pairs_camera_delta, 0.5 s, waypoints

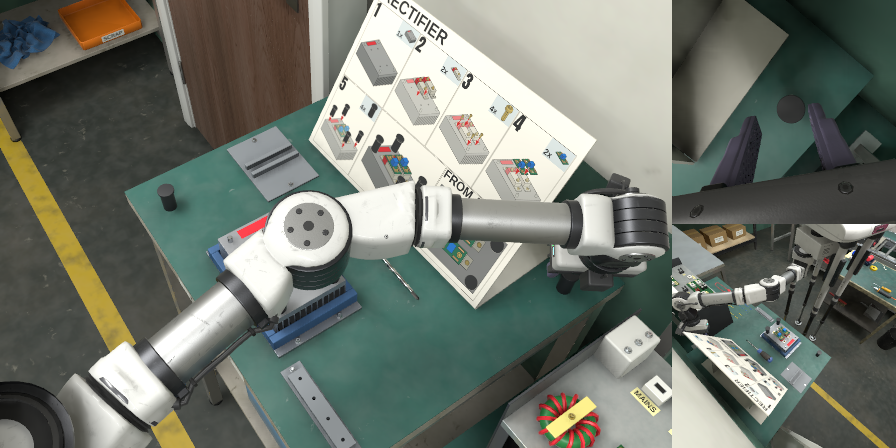R 333 65 1000, 1 27 96, 100 5 -2, 43. Base. Camera 906, 0 -60 -80

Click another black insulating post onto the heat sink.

position x=+7 y=+1 z=+10 rotation rx=+0.1 ry=+0.2 rz=+0.0 | base forward=+0 left=+0 turn_left=+0.0
